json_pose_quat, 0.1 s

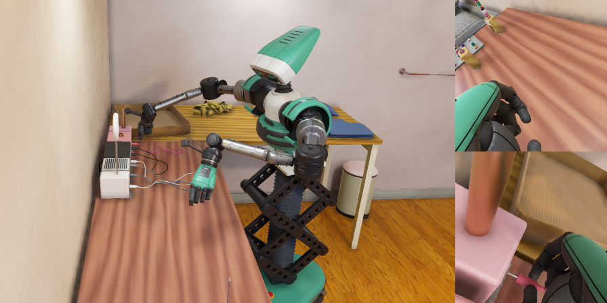R 549 -560 30, 17 -4 -98, -21 -98 0, 0, tips 17 35 106, 19 56 108, 6 44 63, -10 43 56, -22 42 51. L 531 315 134, 15 -9 -98, -50 -87 0, 12, tips 17 -28 107, 18 -66 108, 6 -43 74, -10 -41 66, -22 -39 59. Base. Camera 950 1600 893, -35 -85 -38, -93 36 7
{"right": {"position": [0.549, -0.560, 0.030], "rotation": [0.009, 0.990, -0.107, 0.089], "gripper": 0.000, "thumb": [0.017, 0.035, 0.106], "index": [0.019, 0.056, 0.108], "middle": [0.006, 0.044, 0.063], "ring": [-0.010, 0.043, 0.056], "little": [-0.022, 0.042, 0.051]}, "left": {"position": [0.531, 0.315, 0.134], "rotation": [0.022, 0.962, -0.259, 0.084], "gripper": 0.012, "thumb": [0.017, -0.028, 0.107], "index": [0.018, -0.066, 0.108], "middle": [0.006, -0.043, 0.074], "ring": [-0.010, -0.041, 0.066], "little": [-0.022, -0.039, 0.059]}, "base": [0.000, 0.000, 0.000]}

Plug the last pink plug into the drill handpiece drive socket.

{"right": {"position": [0.554, -0.561, 0.029], "rotation": [0.010, 0.990, -0.107, 0.090], "thumb": [0.018, 0.044, 0.102], "index": [0.020, 0.048, 0.104], "little": [-0.021, 0.042, 0.051]}, "left": {"thumb": [0.017, -0.027, 0.107], "middle": [0.006, -0.044, 0.074], "little": [-0.021, -0.039, 0.059]}}
